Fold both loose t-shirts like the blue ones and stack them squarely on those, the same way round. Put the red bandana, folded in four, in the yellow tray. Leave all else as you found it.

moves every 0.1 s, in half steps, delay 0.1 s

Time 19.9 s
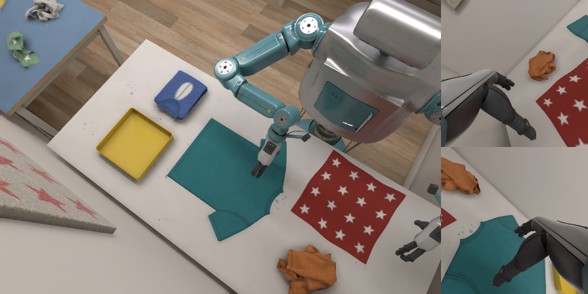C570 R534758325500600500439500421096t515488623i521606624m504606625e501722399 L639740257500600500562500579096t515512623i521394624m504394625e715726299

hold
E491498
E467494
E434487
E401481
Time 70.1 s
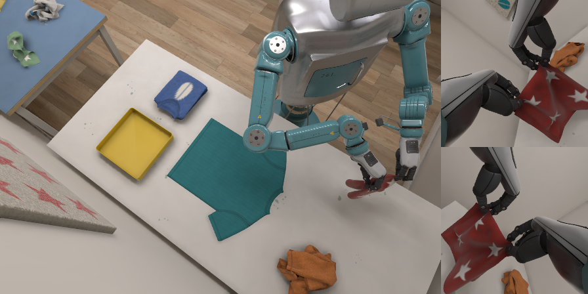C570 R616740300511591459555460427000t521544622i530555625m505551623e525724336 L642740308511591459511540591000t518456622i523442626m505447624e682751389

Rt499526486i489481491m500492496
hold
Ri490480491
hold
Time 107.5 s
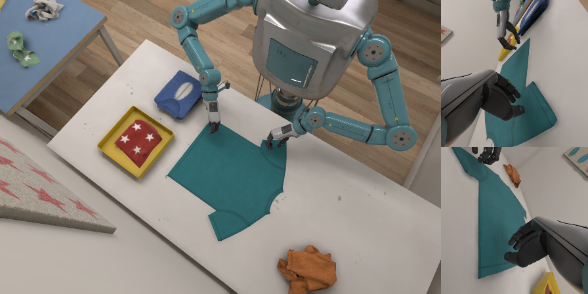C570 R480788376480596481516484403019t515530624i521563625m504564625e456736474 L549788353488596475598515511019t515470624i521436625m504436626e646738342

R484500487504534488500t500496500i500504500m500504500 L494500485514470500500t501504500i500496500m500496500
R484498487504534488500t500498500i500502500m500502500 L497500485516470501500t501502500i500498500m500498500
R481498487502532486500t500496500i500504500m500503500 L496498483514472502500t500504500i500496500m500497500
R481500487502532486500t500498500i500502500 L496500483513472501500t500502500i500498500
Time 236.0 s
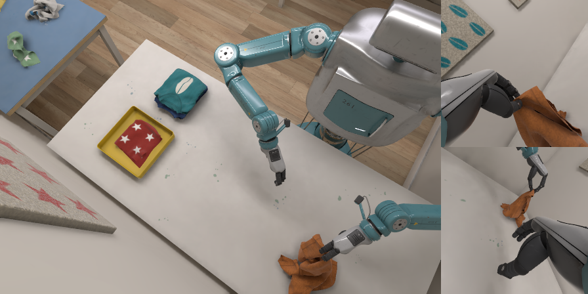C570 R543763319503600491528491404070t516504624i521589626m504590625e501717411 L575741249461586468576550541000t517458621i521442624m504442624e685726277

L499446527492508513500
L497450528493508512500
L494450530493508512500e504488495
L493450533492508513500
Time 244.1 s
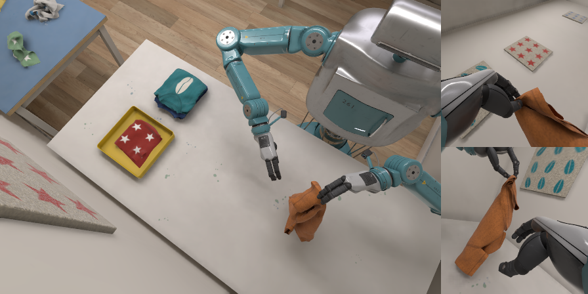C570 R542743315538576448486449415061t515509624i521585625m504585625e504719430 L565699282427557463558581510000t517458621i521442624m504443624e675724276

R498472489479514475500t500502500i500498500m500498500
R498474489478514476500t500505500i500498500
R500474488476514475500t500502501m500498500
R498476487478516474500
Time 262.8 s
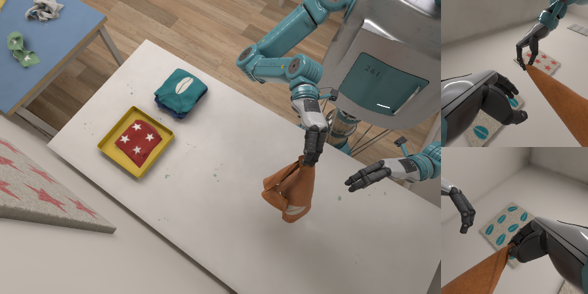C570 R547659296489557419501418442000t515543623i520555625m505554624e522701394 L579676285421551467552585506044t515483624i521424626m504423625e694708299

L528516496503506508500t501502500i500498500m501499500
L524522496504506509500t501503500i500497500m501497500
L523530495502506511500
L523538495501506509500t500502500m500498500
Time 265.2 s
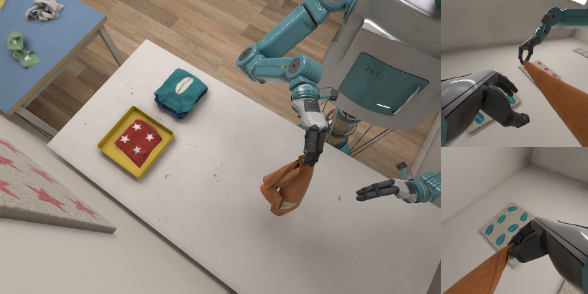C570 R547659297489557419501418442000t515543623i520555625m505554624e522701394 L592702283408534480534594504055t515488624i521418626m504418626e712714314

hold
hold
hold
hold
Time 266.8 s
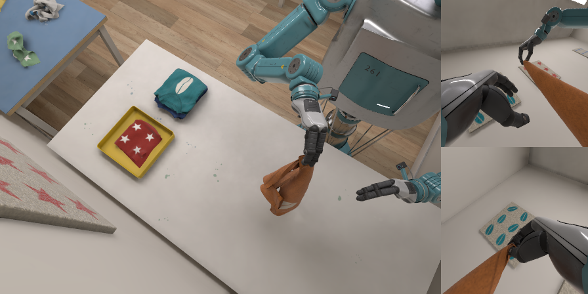C570 R547659297489557419501418442000t515543623i520555625m505554624e522701394 L592702283408534480534594504055t515488624i521418626m504418626e712714314

hold
hold
hold
hold
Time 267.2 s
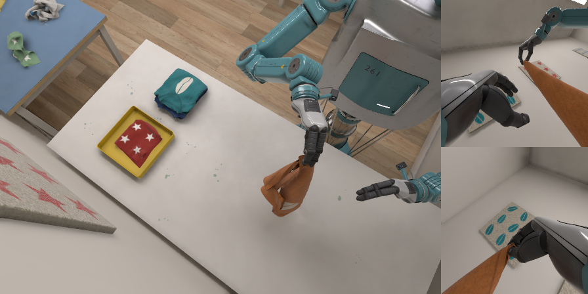C570 R547659297489557419501418442000t515543623i520555625m505554624e522701394 L592702283408534480534594504055t515488624i521418626m504418626e712714314

hold
hold
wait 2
R501500502500498500500 L502502499503500501500
R502500503500494500500 L502504496506500498500
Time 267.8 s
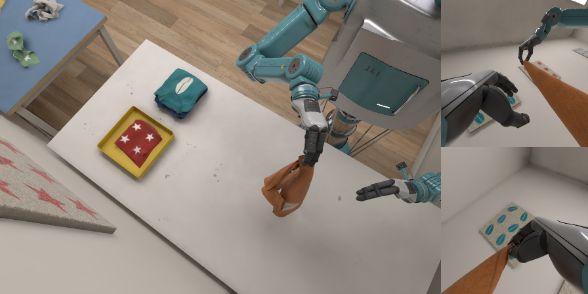C570 R547659297489557419501418442000t515543623i520555625m505554624e522701395 L592702283408534480534594504055t515488624i521418626m504418626e712714314

R503498505500492500500 L502506496509500499500
R503498505500490500500 L502506496509502499500
R506498506500486500500 L504508495513502498500
R506498506500484500500 L505510492515500497500
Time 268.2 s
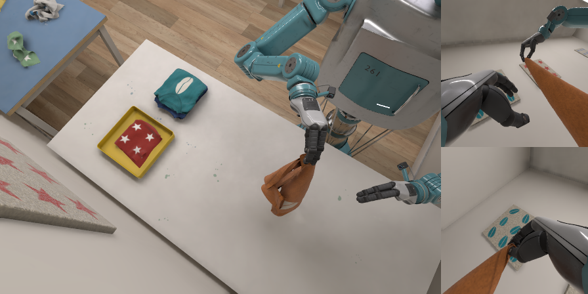C570 R548659298495557418506418443000t515543623i520555625m505554624e520700397 L593703282408536484535593511055t515488624i521418626m504418626e713713314

R507498507500480500500 L506512491518500498500
R508498509500478500500 L506512491519500500500t500499500
R509498511500476500500 L508514490521502499500
R511498510500474500500 L507516488522502497500
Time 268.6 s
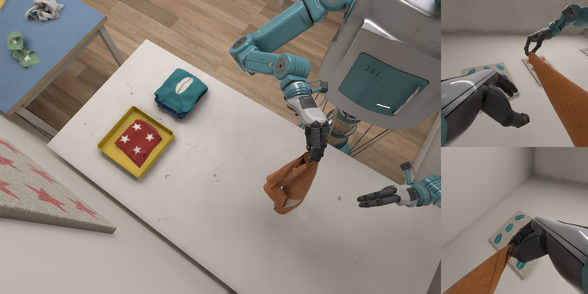C570 R550659299508557418515418444000t515543623i520555625m505554624e515695403 L594706281409539490536590524054t515488624i521418626m504418626e714712313

R511498510502474499500 L507516488522502497500
R511498510502474499500 L507516488522500497500i500501500m500501500
R512498511500474500500 L508514487522500497500
R511498510500474500500 L508516487522502497500t500499500
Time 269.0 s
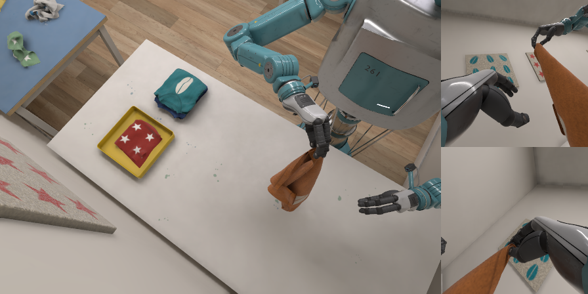C570 R553658302523558422525419448000t515543623i520555625m505554624e510688408 L596710278409542497538584538054t515488624i521419626m504419626e715710312

R511498510500474500500 L507516488525502498500
R510498508500474500500 L507516488525502498500
R511498510502474499500 L508516490522500497500
R513498508502474499500 L510516489522500497500t500499500i500501500m500501500
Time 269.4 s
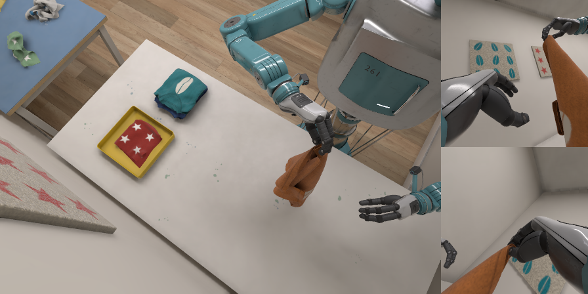C570 R556658304537558427534419453000t515543623i520555625m505554624e509684409 L597713276410543506540576551053t515487624i521419626m504419626e717707310

R513500508500472500500 L508518487524502496500
R513500508500472500500 L508516487522502497500
R514500507500474500500 L507516488522502497500
R514500507500474500500 L508516490523500499500
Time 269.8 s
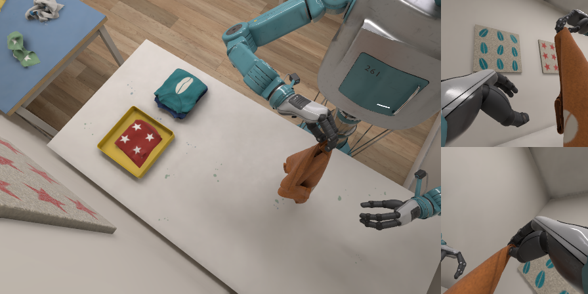C570 R559658306551558436543419461000t515543623i520555625m505554624e511688403 L599717274411543514542565563051t515487624i521420626m504420626e718704307

R514500507500474500500 L507516488523500499500
R513500508500474500500 L507518488524502496500i500501500
R512500507500474500500 L508516487522502497500
R513500506500474500500 L510516489522502497500m500501500
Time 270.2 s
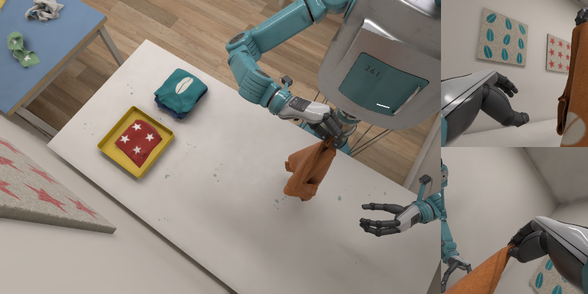C570 R562658308562557447549418470000t515543623i520555625m505554624e514690397 L601720272411541522543553573051t515487624i521420626m504420626e718700304

R516498506500474500500 L510518489522502497500t500499500
R514498507500474500500 L507516488522502497500
R513500506502474499500 L507518488524500496500
R513500506502474499500 L507516488524500496500i500501500
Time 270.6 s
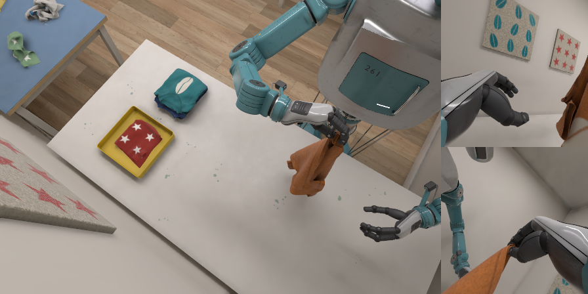C570 R566658310571557460554418480000t515543623i520555625m505554624e517690390 L602724270412538530544539581050t515486624i521421626m504421626e718695300

R515500505501474502500 L507516488522502497500
R515500505501476502500 L507516488522502497500
R515500505500476500500e510486472 L508518490522502497500
R515500505500478500500 L506516491521502499500i500501500m500501500
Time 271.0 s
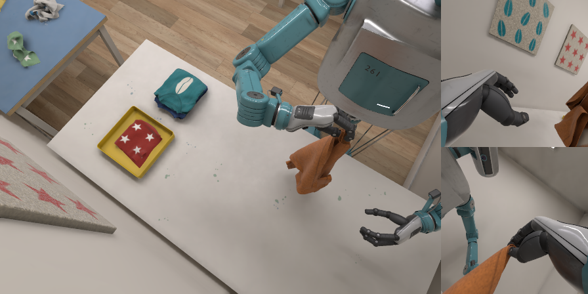C570 R569658312578557474557418490000t515543623i520555625m505554624e520688383 L604727268413534537546524585049t515486624i521421626m504421626e717691297

R512500504500480500500 L506512491518500498500t500499500i501500500
R512502504500482500500 L505512492515500497500
R509500503500484500500 L506510494513500498500
R507498503500488500500 L504508495512500500500
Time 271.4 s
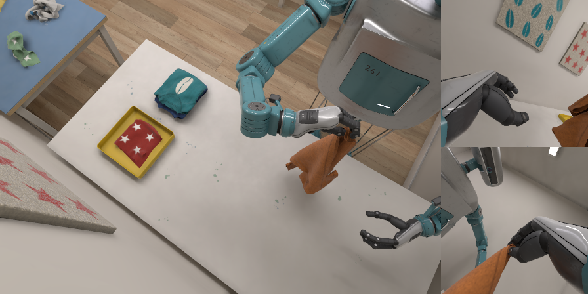C570 R572658313580557484558418498000t515543623i520555625m505554624e522686378 L605729266414530541546514587048t516485624i522421626m504422626e715689295

R506500501500490500500 L504508495509500499500i499500500
R506500501 L501504497506502498500
R503500501501496502500
L500500500
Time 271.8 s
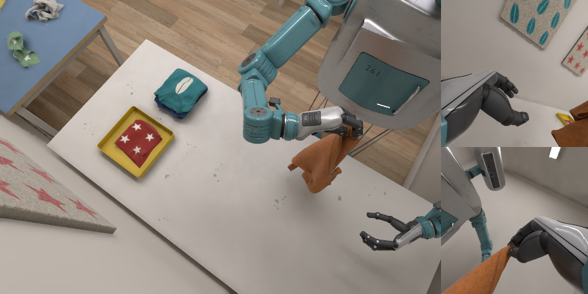C570 R573658313581558488558419501000t515543623i520555625m505554624e523685376 L605730266414528543547509588048t516485624i521421626m504422626e715687293

hold
hold
hold
hold
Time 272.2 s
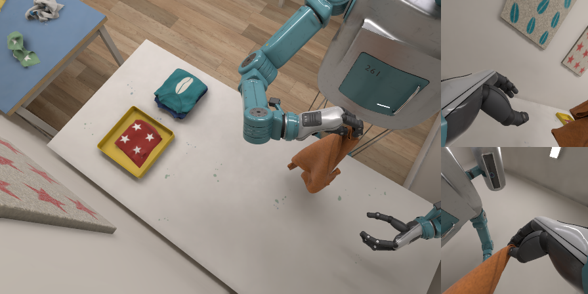C570 R573658313581558489558419501000t515543623i520555625m505554624e523685376 L606730266414529543547509588048t516485624i521421626m504422626e715687293

hold
hold
hold
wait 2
L496498505499498503500
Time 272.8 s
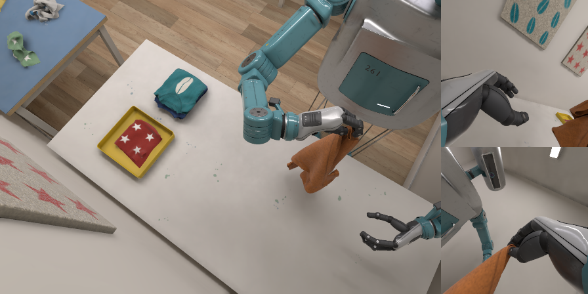C570 R573658313581558489558419501000t515543623i520555625m505554624e523685376 L606730266414529543547509588048t516485624i521421626m504422626e715687293

L490496514499498506500i500501500
L483492525498496508500t500496500i500503500m500502500
L479490533498496511500t500498500i500502500
L479490537499496513500t500495499i500504499m500502499
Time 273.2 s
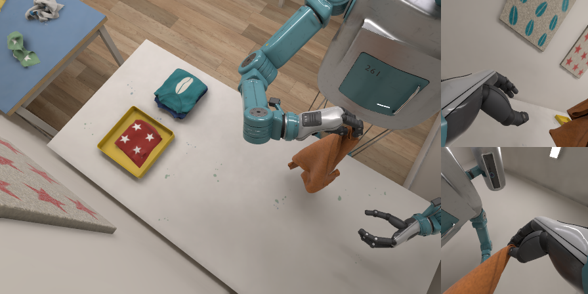C570 R573658313581558489558419501000t515543623i520555625m505554624e523685376 L603729269412525541545512589045t516483624i521423626m504423626e715693297

L477488539499494513500t499500500i500501500
L475486538497494514500t499500500m500501500
L475486538498494516500m500499500
L475488538498494516500t500496500i500503500m500501501
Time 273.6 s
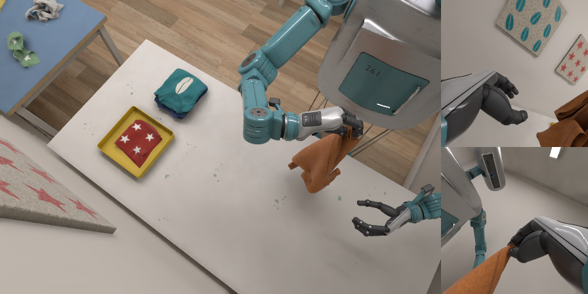C570 R573658313581558489558419501000t515543623i520555625m505554624e523685376 L598726277409517537540518590042t515482624i521424626m504424625e715703304

L476488540497494514500t500499500i500501500
L476486540497494514500t500496500i500503500m500502500
L475486538499494513500t500501500i500501500m500501500
L476488537499496513500t500501500m500501500
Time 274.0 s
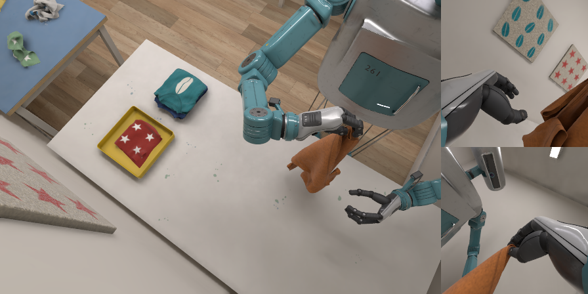C570 R573658313581558489558419501000t515543623i520555625m505554624e523685376 L592723285406508533534523591038t515479624i521427626m504425625e711714314

L479488533499496513500t500501500
L483490525498496511500
L489494519t500499500
L495498510499498503500
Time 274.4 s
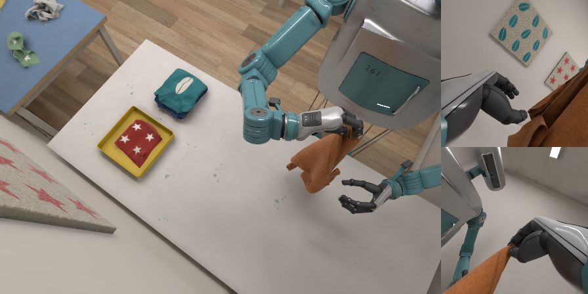C570 R573658313581558489558419501000t515543623i520555625m505554624e523685376 L588720292405501530529527592039t515480624i521427626m504426626e708719320

hold
hold
hold
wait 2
L498500501
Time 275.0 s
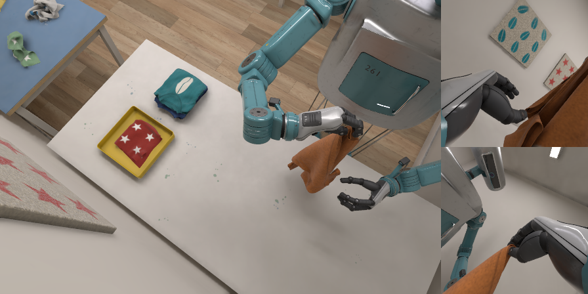C570 R573658313581558489558419501000t515543623i520555625m505554624e523685376 L588720292404501529529527592038t515480624i521427626m504426626e707720321

hold
L498500501
hold
hold
L496500501
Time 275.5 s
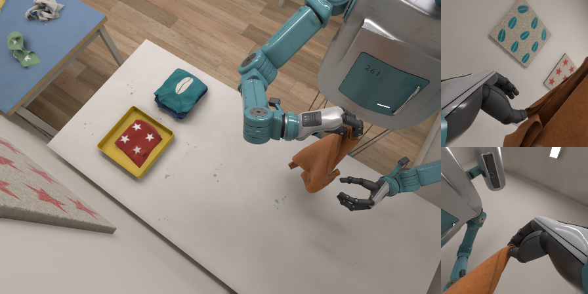C570 R573658313581558489558419501000t515543623i520555625m505554624e523685376 L587720293404500530529527592038t515480624i521427626m504426626e707720322

L488500500m500501500
L481498500
L478498503i500501500
L476500504t500499500
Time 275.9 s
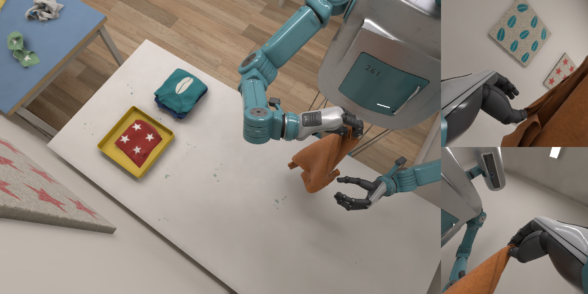C570 R573658313581558489558419501000t515543623i520555625m505554624e523685376 L584720293404500530529527592037t515480624i521427626m504427625e704722322

L476500504
L477500505
L477500505
L477500508
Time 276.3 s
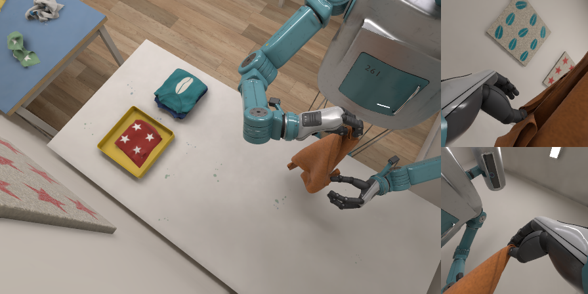C570 R573658313581558489558419501000t515543623i520555625m505554624e523685376 L579720294404500530529527592036t515479624i521428626m504427625e699724323

L477500508
L478500507
L479500504
L481500500
